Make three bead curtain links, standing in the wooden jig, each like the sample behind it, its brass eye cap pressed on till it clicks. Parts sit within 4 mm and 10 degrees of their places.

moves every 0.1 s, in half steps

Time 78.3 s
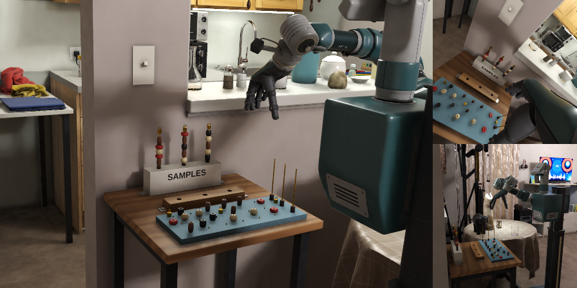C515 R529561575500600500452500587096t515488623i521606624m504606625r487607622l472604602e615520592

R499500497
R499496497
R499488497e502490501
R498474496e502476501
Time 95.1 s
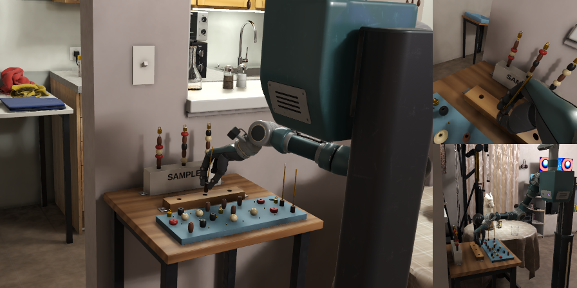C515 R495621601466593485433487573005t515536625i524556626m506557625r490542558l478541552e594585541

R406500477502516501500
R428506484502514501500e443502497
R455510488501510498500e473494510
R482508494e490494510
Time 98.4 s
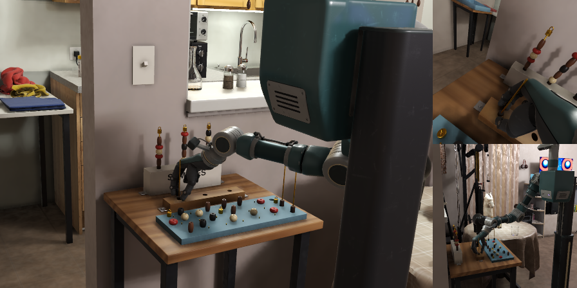C515 R478628598473596489438492578019t515530625i524564626m507564626r490541564l478539558e579584544

R528482515501504513500r500500502l501500501
R549472520501502513500
R563466518500498510500r500499501
R566472515501486506500
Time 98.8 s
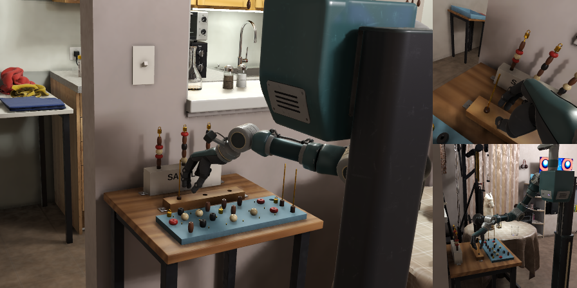C515 R487623602465593489440487579019t515530625i524564626m507564626r490541566l479539559e590583545

R562482510500474503500
R556490510500468500500
R553494508498464499500
R551496507500464500500
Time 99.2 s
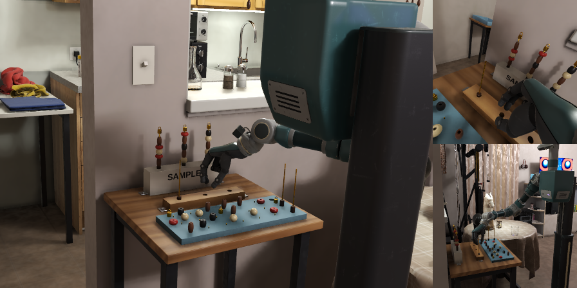C515 R500621604468593482424486563019t515530625i524564626m507564626r490540566l479539559e604575553

R553496508500464500500
R551496507500464500500
R551494507500464500500
R551496507500464500500
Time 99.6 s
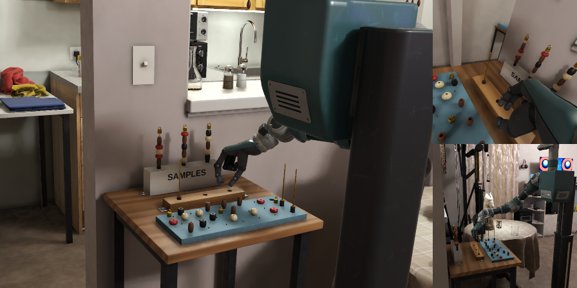C515 R512620606474593474410486541019t515530625i524564626m507564626r490540566l479539559e610569558

R551496507500464500500
R550496506500464500500
R550496506501464498500
R551496507501464498500
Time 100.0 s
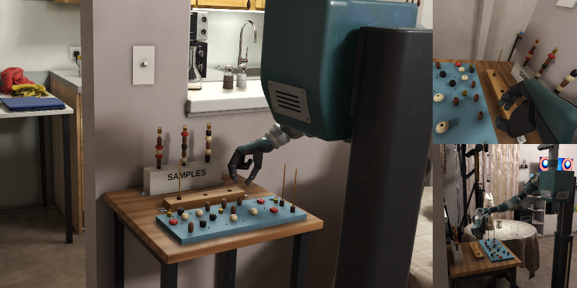C515 R524620608481593468402486515019t515530625i524564626m507564626r490540566l479539559e610566561

R553496505498464499500
R551496504498464499500
R549498503501464498500
R549500500501464498500
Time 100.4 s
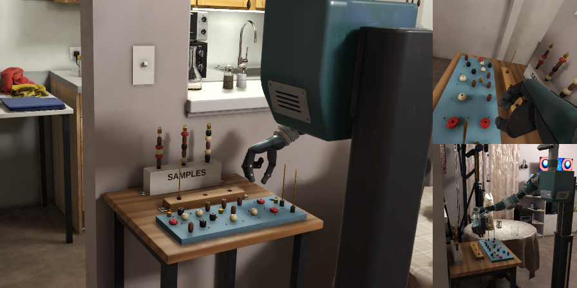C515 R535619610491593465402486489019t515530625i524564626m507564626r490540566l479539559e607562566

R547502496500464500500
R541504490500464500500
R536508484500466497500
R527512480500470497500
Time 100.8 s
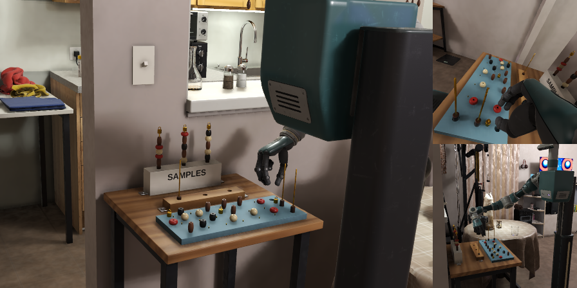C515 R545620608500593463408486463019t515530625i524564626m507564626r490540566l479539559e603559569

R519514479501474498500
R512508484500484500500
hold
hold
